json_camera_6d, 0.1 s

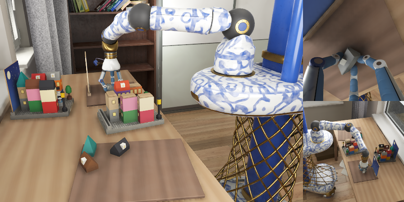R -196 -69 1318, 0 93 36, 82 -21 54, 31, tips 0 -35 147, 14 10 147, -15 10 146. Base. Camera 447, -1 -93 -37
{"arm": {"position": [-0.196, -0.069, 1.318], "rotation": [-0.577, -0.299, 0.760, 0.816, -0.209, 0.538], "gripper": 0.031, "thumb": [0.000, -0.035, 0.147], "index": [0.014, 0.010, 0.147], "middle": [-0.015, 0.010, 0.146]}, "base": [0.000, 0.000, 0.000]}

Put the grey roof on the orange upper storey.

{"arm": {"position": [-0.196, -0.071, 1.317], "rotation": [-0.577, -0.299, 0.760, 0.817, -0.210, 0.538], "gripper": 0.016, "thumb": [0.000, -0.021, 0.144], "index": [0.011, 0.002, 0.144], "middle": [-0.013, 0.003, 0.143]}, "base": [0.000, 0.000, 0.000]}
